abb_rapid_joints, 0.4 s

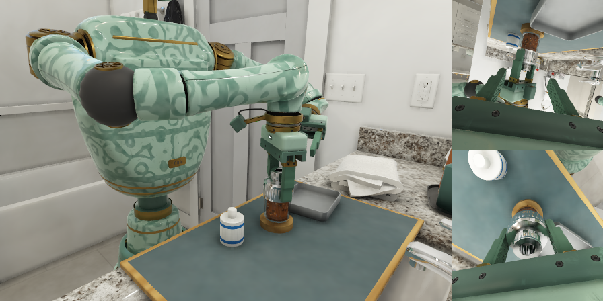R joints 83 8 -81 79 -142 116 153, 491 2 93, 0 0 -100, -84 54 0, 59. L joints 61 66 -72 119 123 -28 138, 448 125 145, 31 -87 -38, 94 34 -1, 70. Torso joints 365. Base. Camera 781 -445 323, -67 68 -28, 71 70 1
T_ROB_R: MoveAbsJ [83.4,8.3,-80.7,79.3,-142.3,116.3,153.4], vmax, fine, tool0;
T_ROB_R: g_MoveTo 58.7;
T_ROB_L: MoveAbsJ [60.7,65.6,-72.3,119.1,122.7,-28.1,138.2], vmax, fine, tool0;
T_ROB_L: g_MoveTo 70.0;
Set_torso [365.3];
Set_base [0.0,0.0,0.0];

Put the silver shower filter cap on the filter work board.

T_ROB_R: MoveAbsJ [86.8,8.8,-85.4,79.3,-135.3,111.2,122.5], vmax, fine, tool0;
T_ROB_R: g_MoveTo 48.7;
T_ROB_L: MoveAbsJ [60.8,65.6,-72.3,119.1,122.6,-28.2,138.4], vmax, fine, tool0;
Set_base [0.2,0.1,0.0];
